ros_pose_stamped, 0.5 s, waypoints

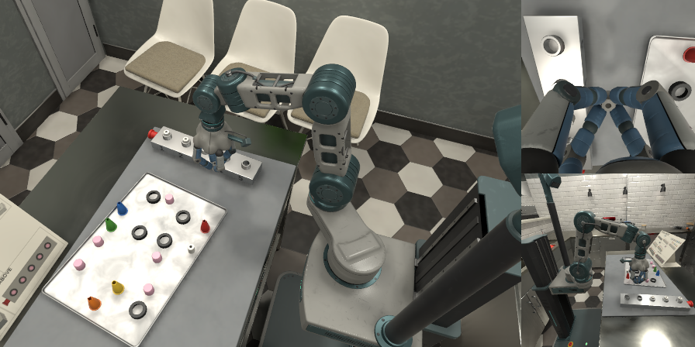R 504 -151 121, 0 1 -100, 79 62 1, 14, tips 0 -16 157, 16 0 157, 0 17 157, -17 0 157. Base. Camera 228 496 993, 13 -59 -79, -96 -28 5
pose: {position: {x: 0.5039, y: -0.1511, z: 0.1206}, orientation: {x: -0.437, y: -0.900, z: -0.004, w: 0.002}}
gripper: {position: 0.0135}
thumb: {thumb_x: 0.0000, thumb_y: -0.0155, thumb_z: 0.1574}
index: {index_x: 0.0159, index_y: 0.0000, index_z: 0.1573}
middle: {middle_x: 0.0000, middle_y: 0.0170, middle_z: 0.1573}
ring: {ring_x: -0.0169, ring_y: 0.0000, ring_z: 0.1568}
base: {forward: 0.0000, left: 0.0000, turn_left: 0.000}

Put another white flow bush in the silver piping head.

pose: {position: {x: 0.5006, y: -0.2337, z: 0.0991}, orientation: {x: -0.438, y: -0.899, z: -0.001, w: 0.000}}
gripper: {position: 0.0001}
thumb: {thumb_x: 0.0000, thumb_y: -0.0068, thumb_z: 0.1534}
index: {index_x: 0.0032, index_y: 0.0000, index_z: 0.1506}
middle: {middle_x: 0.0000, middle_y: 0.0032, middle_z: 0.1504}
ring: {ring_x: -0.0052, ring_y: 0.0000, ring_z: 0.1510}
base: {forward: 0.0001, left: 0.0000, turn_left: 0.000}
